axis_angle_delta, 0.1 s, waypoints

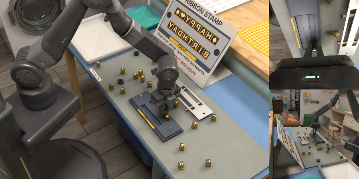R 292 -467 64, 0 0 -100, 91 -41 0, 15. Base. Camera -471 -849 1072, 57 39 -72, 56 -83 -1

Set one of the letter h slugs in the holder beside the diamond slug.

position: -0.2 -0.2 -0.8; rotation: 0.82 0.57 0.07 0.4; gripper: 0.0
base: 0.0 0.0 0.0
